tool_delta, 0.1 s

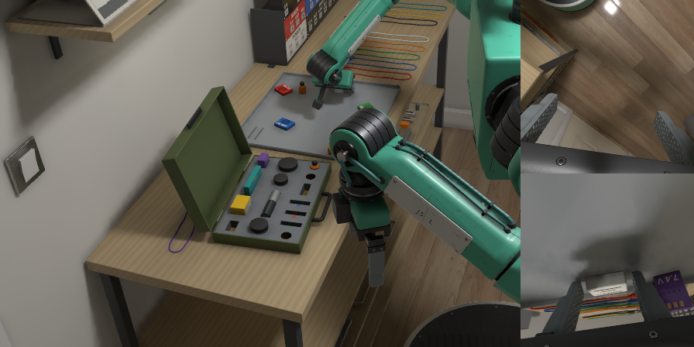R 134 1096 1910, 27 71 65, -92 0 39, 56. L 86 774 840, 1 100 0, 14 0 -99, 110. Base. Camera 1118, -6 59 81, 99 10 0

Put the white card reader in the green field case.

R500500501500500500460 L500500500 B500500500
